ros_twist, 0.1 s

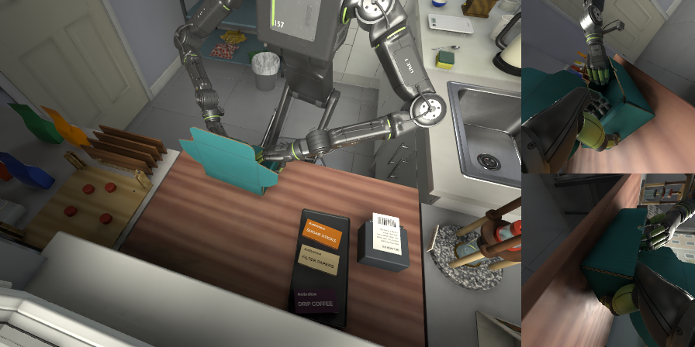R 470 -100 29, 76 0 -65, -5 100 -6, 4, tips 15 37 124, 20 55 123, 5 56 123, -13 56 121, -28 57 109. L 423 104 53, 34 -17 -92, -13 97 -22, 46, tips 15 -16 124, 21 -79 126, 4 -75 125, -13 -74 121, -28 -75 109. Base. Camera 851 352 770, -47 -30 -83, -53 85 -1

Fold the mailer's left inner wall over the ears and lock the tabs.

right_twist: {linear: {x: 0.000, y: 0.000, z: 0.000}, angular: {x: 0.00, y: 0.00, z: 0.00}}
right_gripper: {position: 0.000}
right_thumb: {thumb_x: 0.000, thumb_y: 0.000, thumb_z: 0.000}
right_index: {index_x: 0.000, index_y: 0.000, index_z: 0.000}
right_middle: {middle_x: 0.000, middle_y: 0.000, middle_z: 0.000}
right_ring: {ring_x: 0.000, ring_y: 0.000, ring_z: 0.000}
right_little: {little_x: 0.000, little_y: 0.000, little_z: 0.000}
left_twist: {linear: {x: 0.038, y: 0.006, z: -0.049}, angular: {x: 0.42, y: -0.30, z: 0.04}}
left_gripper: {position: 0.038}
left_thumb: {thumb_x: 0.000, thumb_y: 0.000, thumb_z: 0.000}
left_index: {index_x: 0.000, index_y: 0.000, index_z: 0.000}
left_middle: {middle_x: 0.000, middle_y: 0.000, middle_z: 0.000}
left_ring: {ring_x: 0.000, ring_y: 0.000, ring_z: 0.000}
left_little: {little_x: 0.000, little_y: 0.000, little_z: 0.000}
cmd_vel: {linear: {x: 0.000, y: 0.000}, angular: {z: 0.00}}
